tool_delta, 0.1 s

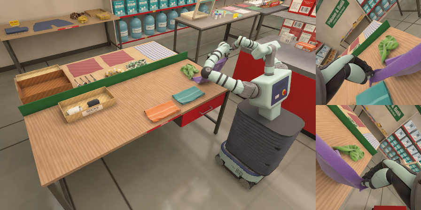R 648 793 1670, 0 100 0, -58 0 81, 0, tips 13 31 106, 19 43 106, 4 42 106. L 467 792 1540, 0 100 0, 74 0 -68, 0, tips 14 -41 101, 19 -43 104, 5 -46 104. Base. Camera 1814, 0 64 77, 100 0 0

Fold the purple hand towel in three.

R500500497t504536480i496477487m500488492 L500500497t503480488i498515492m499509495
